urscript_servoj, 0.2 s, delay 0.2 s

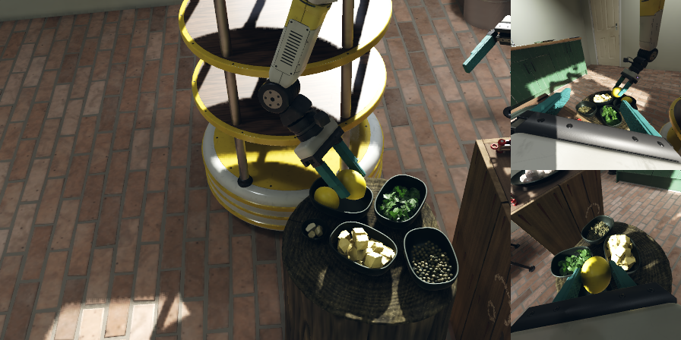R joints -35 93 -25 102 151 59 16, 561 108 129, 42 54 -73, 79 -61 0, 60. L joints 73 68 7 93 55 71 -7, 450 417 326, 63 -72 -28, -77 -53 -36, 110. Camera 1503 -48 1166, -70 -4 -72, 3 100 -9
servoj([-0.6146, 1.6234, -0.4353, 1.7818, 2.6306, 1.0361, 0.2731]) # right
rq_move(116) # right
servoj([1.2708, 1.1807, 0.1274, 1.6304, 0.9545, 1.2458, -0.1295]) # left
rq_move(0) # left

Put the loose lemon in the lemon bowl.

servoj([-0.5932, 1.7696, -0.4342, 1.6630, 2.5910, 1.1054, 0.2045]) # right
rq_move(137) # right
